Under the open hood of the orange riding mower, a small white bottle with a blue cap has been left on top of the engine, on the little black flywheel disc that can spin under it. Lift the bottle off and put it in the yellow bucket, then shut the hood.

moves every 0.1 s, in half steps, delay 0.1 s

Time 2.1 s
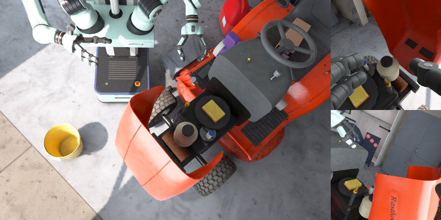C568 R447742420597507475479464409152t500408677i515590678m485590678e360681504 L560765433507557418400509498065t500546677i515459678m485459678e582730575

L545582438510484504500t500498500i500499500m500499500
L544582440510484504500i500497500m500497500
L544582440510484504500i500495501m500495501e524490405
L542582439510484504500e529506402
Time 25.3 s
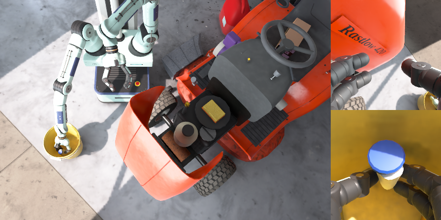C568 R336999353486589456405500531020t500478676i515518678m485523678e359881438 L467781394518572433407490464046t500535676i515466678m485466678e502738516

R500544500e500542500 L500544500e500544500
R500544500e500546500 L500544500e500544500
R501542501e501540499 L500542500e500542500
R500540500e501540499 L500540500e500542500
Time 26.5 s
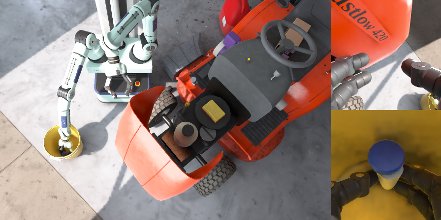C568 R336999353486589456405500531020t500478676i515518678m485523678e360901436 L467804394518572433407489464046t500535676i515466678m485466678e501761516

hold
hold
Rt500509497i500493498m500495499
Rt500503499i500497499m500498500
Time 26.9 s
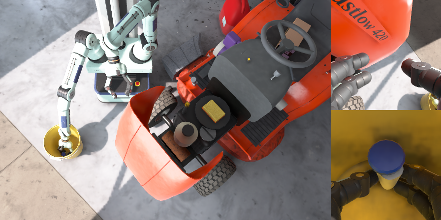C568 R336999353486589456405500531020t500478676i515518678m485523678e359901437 L467804394518572433407489464046t500535676i515466678m485466678e501762516

Rt500499500i500501500m500501500
hold
Rt500499500i500501500
Rm500501500
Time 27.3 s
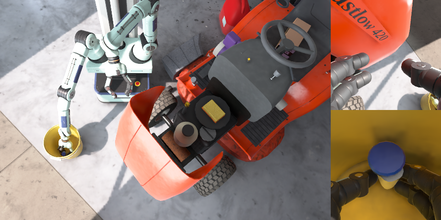C568 R336999353486589456405500531023t500477677i515520678m485524678e359901437 L467804394518572433407489464046t500535676i515466678m485466678e501762516

Rt500497500i500503500m500503500
Rt500493500i500508500m500507500
Rt500490500i500511500m500510500
Rt500489500i500513500m500512500
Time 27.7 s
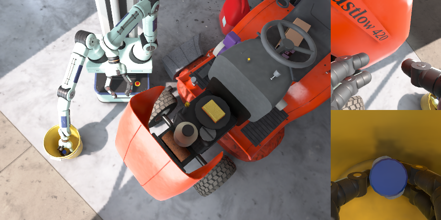C568 R336999353486589456405500531030t500473677i515523678m485527678e360902437 L467804394518572433407489464046t500535676i515466678m485466678e501762516

Rt500491500i500511500m500509500
Rm500505500
Ri500503500m500501500
Rm500499500
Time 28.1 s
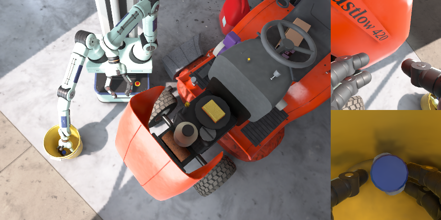C568 R336999353486589456405500531052t500462677i515536678m485538678e360902437 L467804394518572433407489464046t500535676i515466678m485466678e501762516

hold
hold
hold
R500498500 L500498500
R500490500e500490500 L500492500e500490500
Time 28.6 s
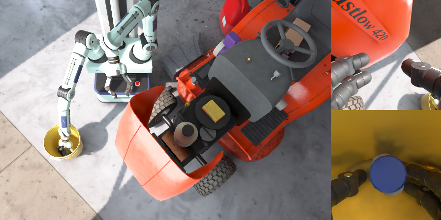C568 R336999353486589456405500531054t500461677i515537678m485538678e359902437 L467804394518572433407489464046t500535676i515466678m485466678e501762516

R500482500e500482500 L500482500e500480500
R500472500e500474500 L500472500e500472500
R501466501e500466500 L500466500e500464500
R500456500e500456500 L500458500e500458500
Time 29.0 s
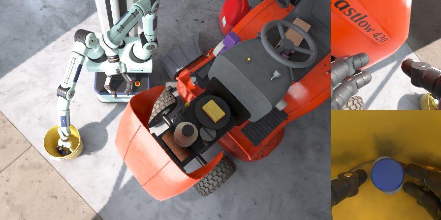C568 R336999353486589456405500531054t500461677i515537678m485538678e360898437 L467800394518572433407489464046t500535676i515466678m485466678e501758516

R500450500e501448496 L500450500e500456500
R500448500e501442493 L500446500e500458500
R500452500e501448496 L500452500e500458500
R501456501e500454497 L500456500e500458500
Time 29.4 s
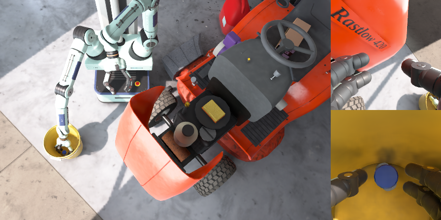C568 R336999353486589456405500531054t500461677i515537678m485538678e360887436 L467790394518572433407489464046t500535676i515466678m485466678e501749515

R501460501e499460501 L500460500e500458500
R500458500e500460500 L500460500e500458500
R500458500e500458500 L500458500e500458500
R500458500e500458500 L500458500e500458500
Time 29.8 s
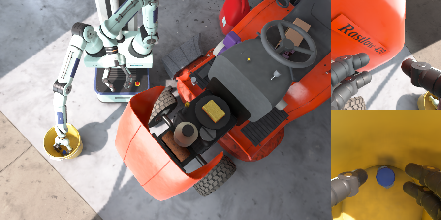C568 R336999353486589456405500531054t500461677i515537678m485538678e360878435 L467781394518572433407489464046t500535676i515466678m485466678e501740515

R500458500e500458500 L500456500e500458500
R500458500e500458500 L500458500e500458500
R500460500e500460500 L501460501e501458501
R500460500e499462501 L501462501e501458501
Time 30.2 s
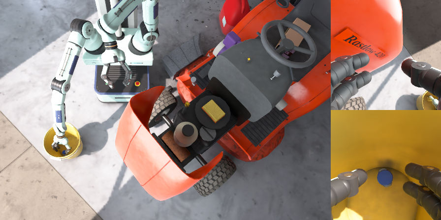C568 R336999353486589456405500531054t500461677i515537678m485538678e360868435 L467772394518572433407489464046t500535676i515466678m485466678e501731515

R500458500e500458500 L500458500e500458500
R500458500e500458500 L500458500e500458500
R500458500e500456500 L500456500e500458500
R500460500e500460500 L500458500e500458500
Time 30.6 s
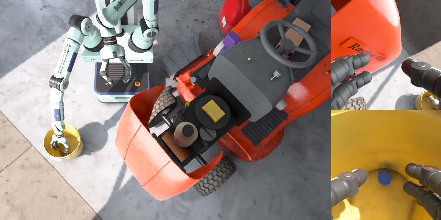C568 R336993353486589456405500531054t500461677i515537678m485538678e360860435 L467764394518572433407489464046t500535676i515466678m485466678e501723515

R500458500e500458500 L500458500e500458500
R500458500e500456500 L500458500e500458500
R500460500e499460501 L500462500e500458500
R500458500e500458500 L500460500e499458501
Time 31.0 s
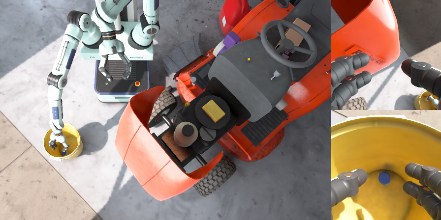C568 R336985353486589456405500531054t500461677i515537678m485538678e360851435 L467755394518572433407489464046t500535676i515466678m485466678e501714515

R500460500e500460500 L500460500e500458500
R501458499e500460500 L500458500e500458500
R501458501e500458500 L500458500e500458500
R500456500e500456500 L500456500e500456500
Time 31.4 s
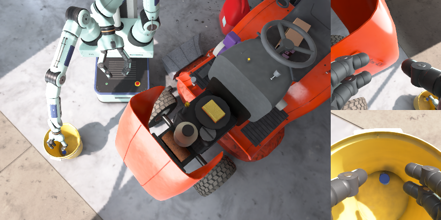C568 R336975353486589456405500531054t500461677i515537678m485538678e360842436 L467746394518572433407489464046t500535676i515466678m485466678e501705515

R500458500e499458501 L501458501e501456501
R500462500e499466504 L501462501e501458501
R500470500e499476507 L500470500e501458501
R500480500e499484507 L500478500e500470500
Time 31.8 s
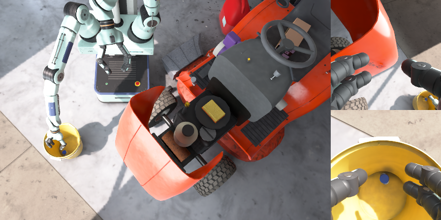C568 R336967353486589456405500531054t500461677i515537678m485538678e360834436 L467738394518572433407489464046t500535676i515466678m485466678e501696516

R499490501e500490503 L500488500e500484500
Re500494500 L500496500
hold
hold
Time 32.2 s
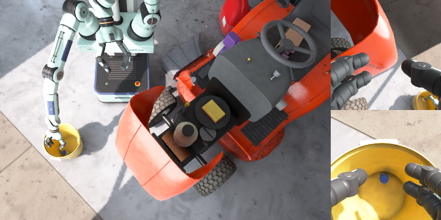C568 R335963353486589456405500531054t500461677i515537678m485538678e360832437 L467734394518572433407490464046t500535676i515466678m485466678e501691516

hold
L511498485499500504500t500499500i500501500m500501500
R501496501 L523498466496500510500
R504488504 L537498447496500516500t500494499i500505499m500505499
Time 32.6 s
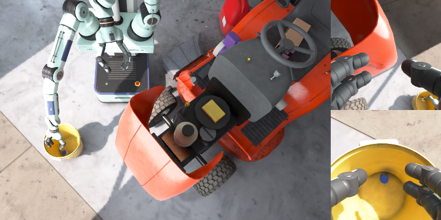C568 R335963353486589456405500531054t500461677i515537678m485538678e360832437 L467734393517572433408488464046t500535676i515466678m485467678e502692515

R506474511 L544498437495500520500t500499500i500501500m500501500
R508458521 L549498426492498520500t500497500i500502500m500502500
R508444527 L552500420492496520500t500501501i500499501m500499501
R511434532 L551502411494490516500t500497500i500502500m500502500
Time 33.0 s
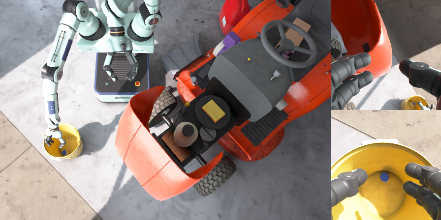C568 R337958356486589456405500531054t500461677i515537678m485538678e362822432 L476734380509571431410476463040t500532676i515469678m485469678e505693510

R512426538e549402467 L548502406495482512500t500501500i500501500m500501500
R512424538e551406474 L541504405496476504500t500501500
R512430535e533416484 L536508411497472500500
R511446526e515436492 L525510425497474497500
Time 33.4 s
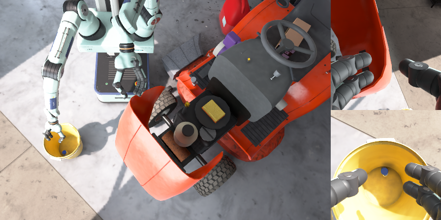C568 R339943363486588456405500531054t500461677i515537678m485538678e372802425 L487734361512570430418468453039t500531676i515470678m485470678e499697496

R508464518e513458495 L516510441497478494500
R506482511e506478497 L511508458497482494500
Re500492500 L506506473496488496500
R500498500 L504502487
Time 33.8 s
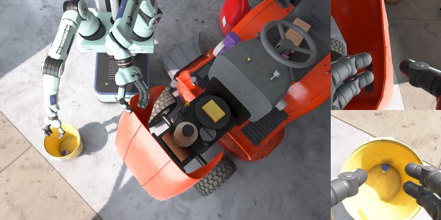C568 R340935367486589456405500531054t500461677i515537678m485538678e375792424 L491737348525569433426469440040t500532676i515470678m485470678e488704481

hold
R500498500
L500498500500500500500
hold
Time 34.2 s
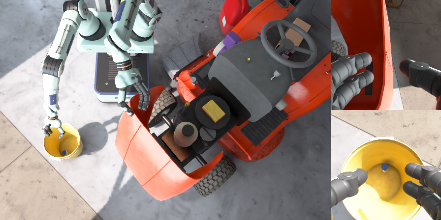C568 R340934367486589456405500531054t500461677i515537678m485538678e375791424 L492737347527568432427469439040t500532676i515470678m485470678e487705480

L500500500
L500506497
L499520489
L499538477
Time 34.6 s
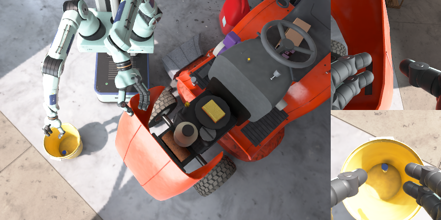C568 R340934367486589456405500531054t500461677i515537678m485538678e375791424 L492737346527568432427469439040t500532676i515470678m485470678e487706480

L499554469
L498564463
L498568463
L507562474
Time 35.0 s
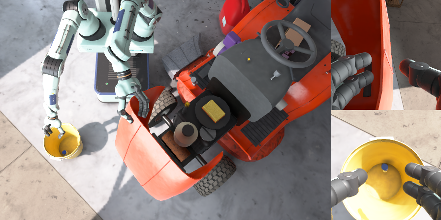C568 R340934367486589456405500531054t500461677i515537678m485538678e375791424 L492748340528568432427469439040t500532676i515470678m485470678e485709475

L525542499499500501500
L544520523497500503500
L551506539496500504500
L554502544
